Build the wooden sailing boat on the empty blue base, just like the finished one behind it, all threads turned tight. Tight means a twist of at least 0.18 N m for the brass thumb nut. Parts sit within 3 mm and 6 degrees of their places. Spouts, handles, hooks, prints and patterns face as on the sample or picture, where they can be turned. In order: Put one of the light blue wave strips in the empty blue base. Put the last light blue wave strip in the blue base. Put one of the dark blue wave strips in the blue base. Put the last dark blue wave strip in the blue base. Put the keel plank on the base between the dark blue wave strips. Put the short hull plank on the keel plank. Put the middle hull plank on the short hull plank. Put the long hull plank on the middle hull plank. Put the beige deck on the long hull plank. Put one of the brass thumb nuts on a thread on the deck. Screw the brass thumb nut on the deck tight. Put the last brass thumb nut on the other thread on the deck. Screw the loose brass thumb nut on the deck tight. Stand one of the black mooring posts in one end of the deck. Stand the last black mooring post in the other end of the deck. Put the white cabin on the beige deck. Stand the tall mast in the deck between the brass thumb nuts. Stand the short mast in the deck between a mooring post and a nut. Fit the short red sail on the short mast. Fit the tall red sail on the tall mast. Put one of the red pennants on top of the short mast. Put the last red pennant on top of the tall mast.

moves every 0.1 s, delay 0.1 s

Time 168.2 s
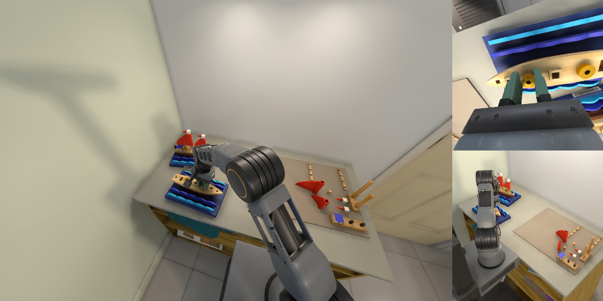C546 R472661349489598483416500555024e516565298

R498502504500555500500
R499502504500556500500
R500502504500556500500
R501502504500556500500
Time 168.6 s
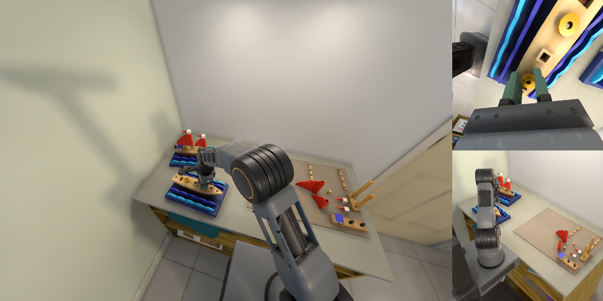C546 R471661350480598495474500597024e517562296

R502502504500555499500
R502502504500554499500
R503502503500554500500
R504502502500553500500
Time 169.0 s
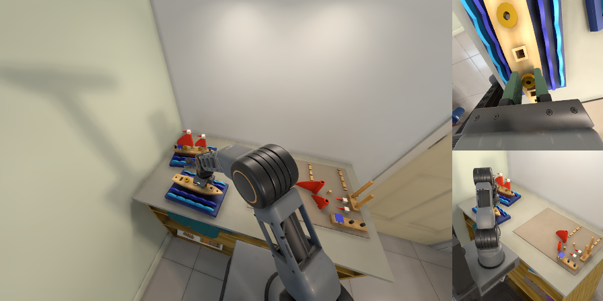C546 R471661352484598513561500579024e517559292

R504502502500553500500
R504502501499553500500
R504502500499553500500
R505502499499554500500
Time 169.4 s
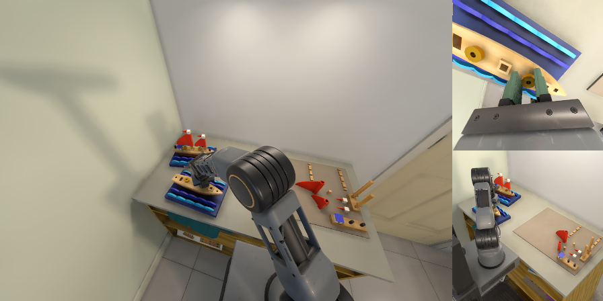C546 R473661353497598520599500512024e515559291

R505502499499555500500
R504502498499555500500
R504502497500555499500
R503502497500556499500
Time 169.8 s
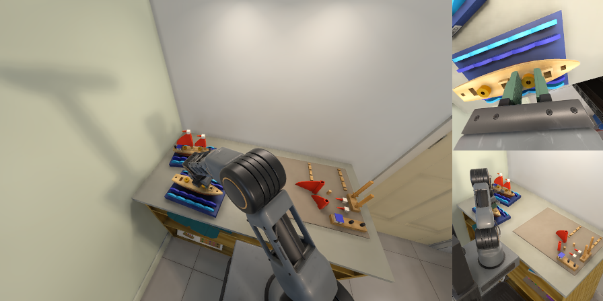C546 R475661352513598515577500436024e512562292

R503502496500556499500
R502502496500556500500
R501502496499556500500
R500502496499556500500
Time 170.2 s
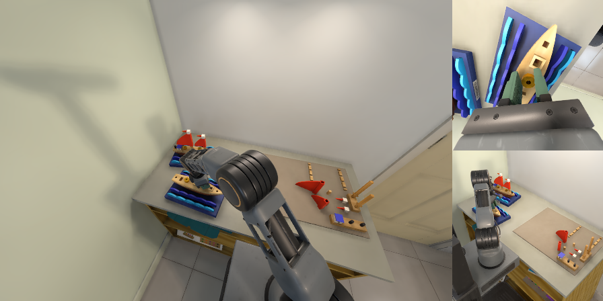C546 R475661351520598501503500400024e510566295

R499502496499555499500
R499502497499539499500
R499502499499517500500
hold
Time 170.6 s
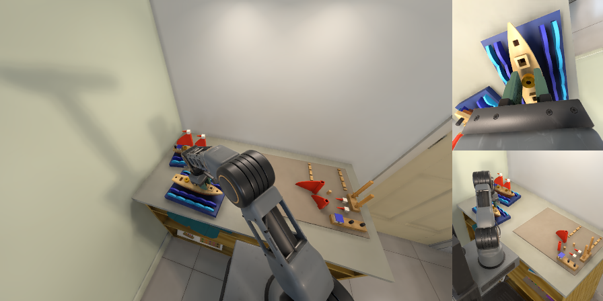C546 R475661350518598490450500413024e510569297

hold
R500502500500500500517
hold
hold
hold
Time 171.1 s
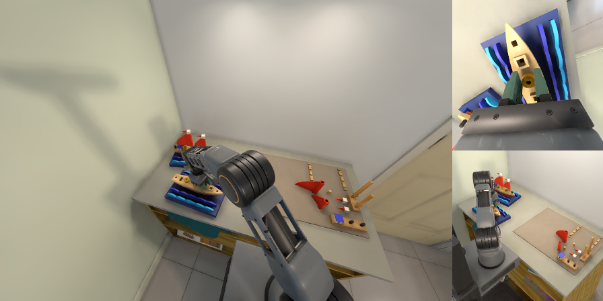C546 R475661350518598490449500414029e510569297

R500501500
hold
R500499500499495502500
R499500501499480506500
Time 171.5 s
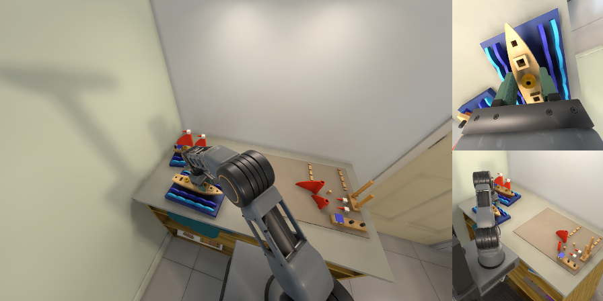C546 R475662350517598490452499412041e510568297

R498500502499465509500
R497499501500454511500
R497499502501449511500
R498500502502447510500
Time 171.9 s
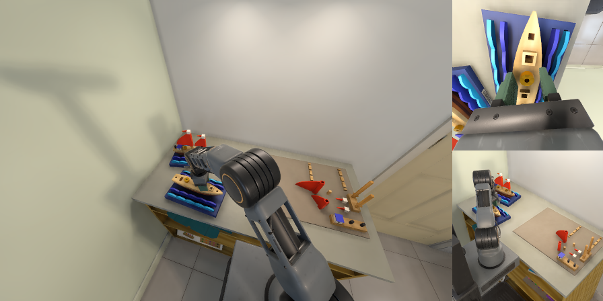C546 R474662350506600497514496401041e513565295

R498500501501446507500
R499500500501445504500
R499500500500445501500
R500500500500445500500
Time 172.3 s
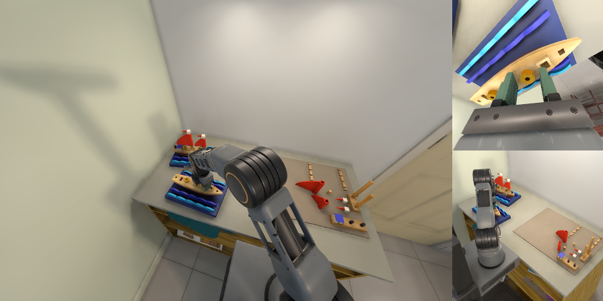C546 R473662351500600500582500443041e514563295

R500500500500445500500
R500500500500445500500
R500501500500445500500
R500501500500445500500
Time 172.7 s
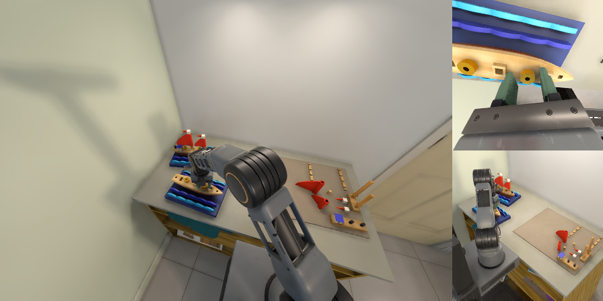C546 R473662351500600500599500512041e514563295

R500500500500445500500
R500500500500445500500
R500500500500445500500
R500501500500445500500
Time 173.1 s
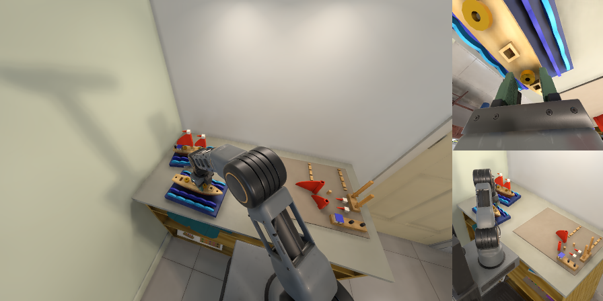C546 R473662351500600500550500587041e514563295

R500500500500445500500
R500500500500445500500
R501500500500445500500
R501501500500445500500
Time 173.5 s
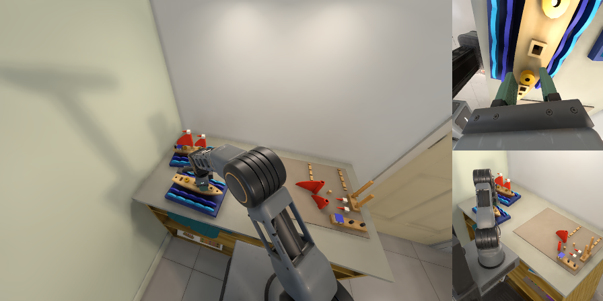C546 R473662351500600500470500595041e514563295

R500501500500445500500
R500500500500445500500
R500500500500445500500
R500500500500445500500
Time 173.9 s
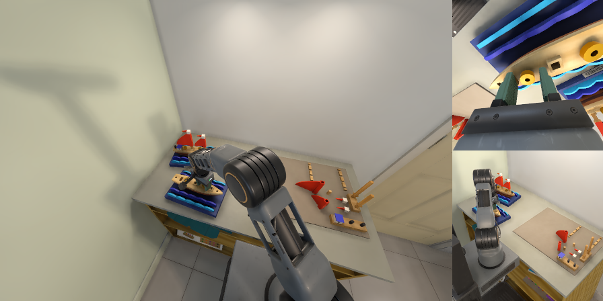C546 R473662351500600500409500542041e514564295

R500501500500446500500
R500501500500449500500
R500500500500458500460
R500500500500476500500
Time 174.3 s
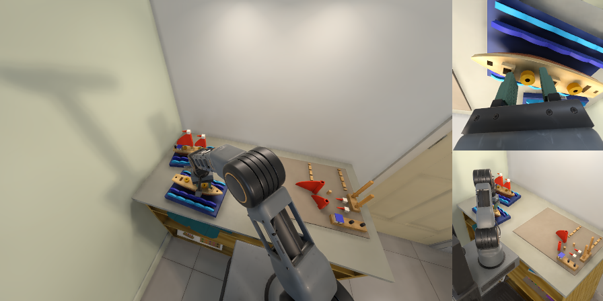C546 R473663351501600500403501476041e514564295

hold
hold
hold
hold
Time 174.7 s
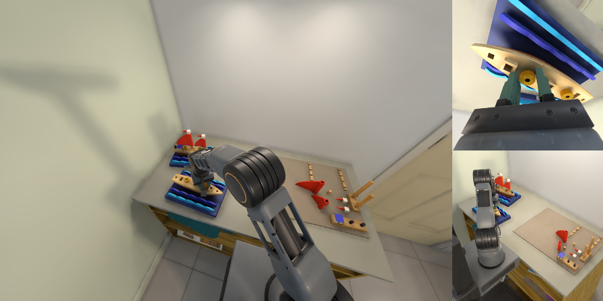C546 R473663351501600500407501464025e514564295

hold
hold
R500500499500507501500
R500500499500529500500
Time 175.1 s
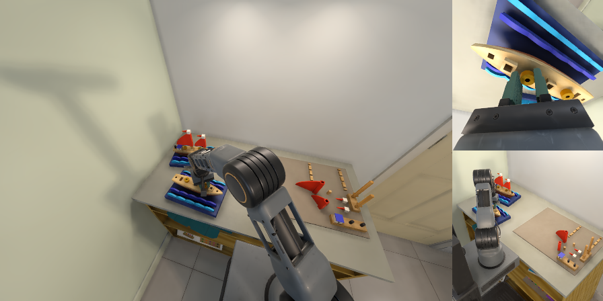C546 R473663351500600500405500467024e514564295

R500500499500549500500
R500500499500558500500
R500500500500560500500
R500500500500559500500
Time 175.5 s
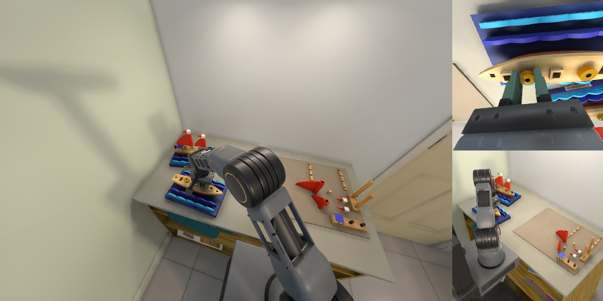C546 R473663351500600500411500546024e514564295

R500500500500559500500
R500499500500559500500
R500499500500559500500
R500499500500559500500
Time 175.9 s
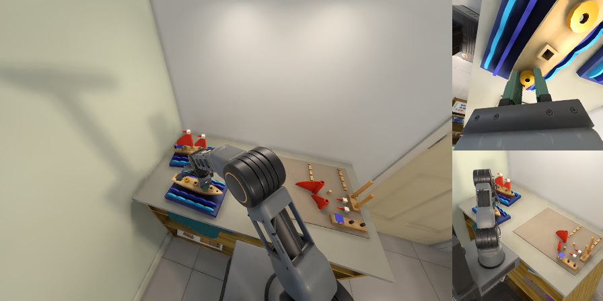C546 R473663351500600500479500598024e514564295

R500499500500559500500
R500499500500559500500
R500499500500559500500
R500499500500558499500
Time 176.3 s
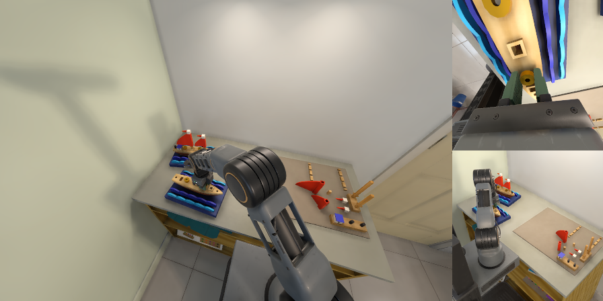C546 R473663351500600500554500584024e514564295

R500499500500559499500
R500499501500559500500
R500499501500559500500
R500499501500559499500
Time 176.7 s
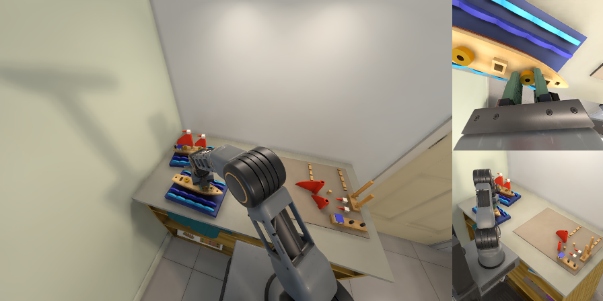C546 R473663351500600500600500501024e514564295

R500499501500559499500
R500499501500559500500
R500499501500559500500
R501499500500559499500
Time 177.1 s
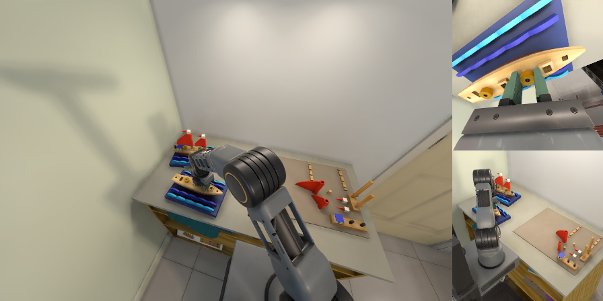C546 R473663351500600500564500423024e514564295

R501499500500558499500
R501499500500558500500
R501499500500559500500
R501499500499559500500
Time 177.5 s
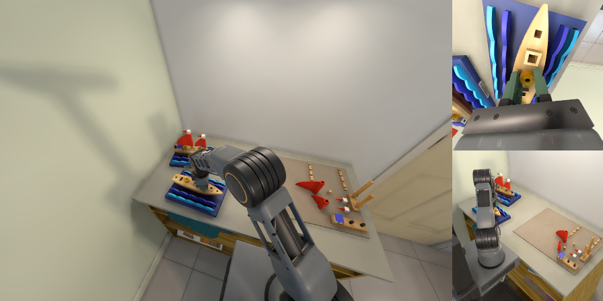C546 R473663351500600501481500402024e514564295

R501499500499552500500
R501499500499530500500
hold
hold
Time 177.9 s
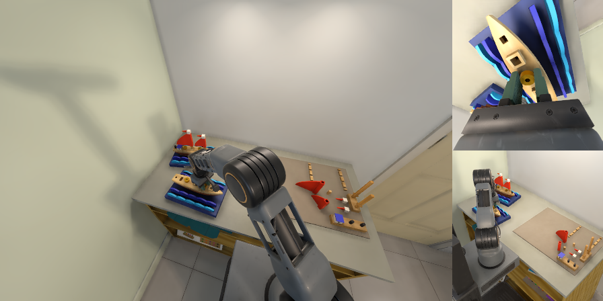C546 R473663351500600501437500422024e514564295

R501499500499500500510
hold
hold
hold
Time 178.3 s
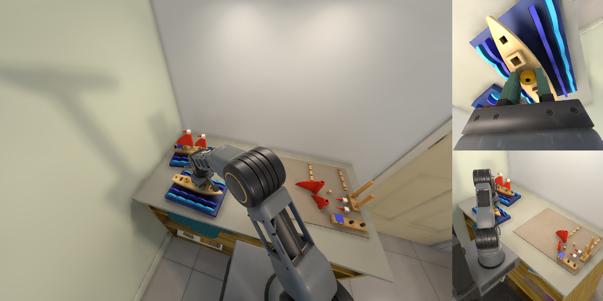C546 R473663351500600500437500422034e514564295

R500500499500499500500
R500500499500482500500
R500500500500458500500
R500500500500445500500
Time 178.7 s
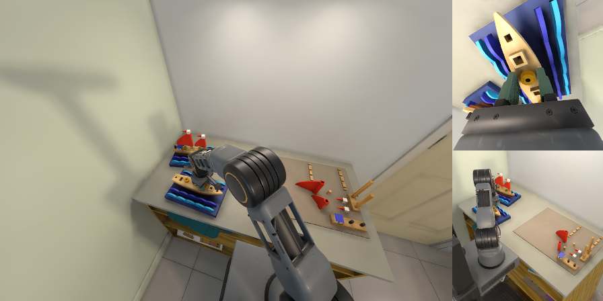C546 R473663351500600500463500407034e514564295

R500500500500442500500
R500500500500441500500
R500500500500441500500
R500500500500441500500
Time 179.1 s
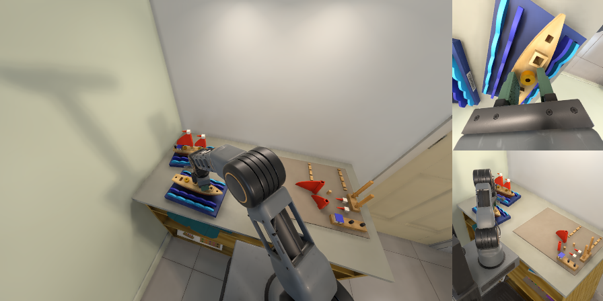C546 R473663351500600500548500412034e514564295

R500499500500441500500
R500499500500441500500
R500500500500441500500
R500500500500441500500
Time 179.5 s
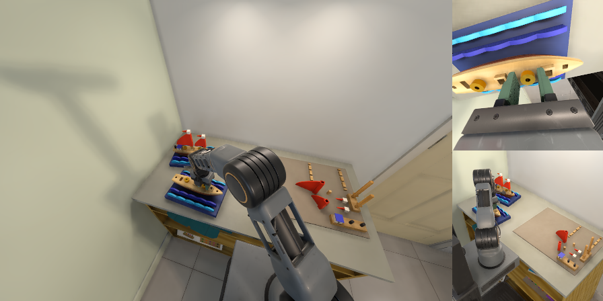C546 R473663351500600500598500482034e514564295

R500500500500441500500
R500500500500442500500
R501500500500441500500
R501500500500441500500
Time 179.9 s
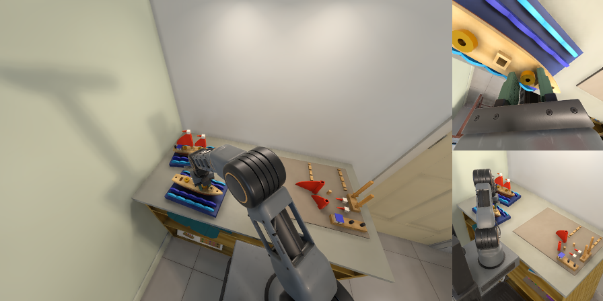C546 R473663351500600500576500565034e514564295

R500500500500441500500
R500500500500441500500
R500500500500441500500
R500500500500441500500
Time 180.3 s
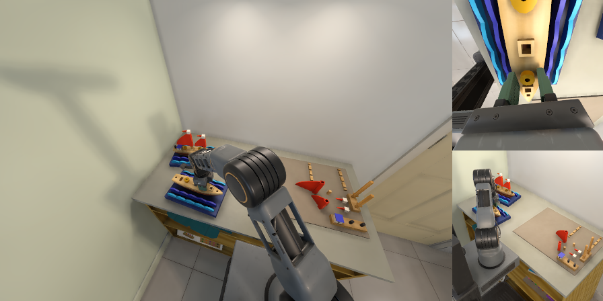C546 R473663351500600500498500600034e514564295

R500500500500441500500
R500500500500442500500
R500499500500442500500
R500499499500441500500
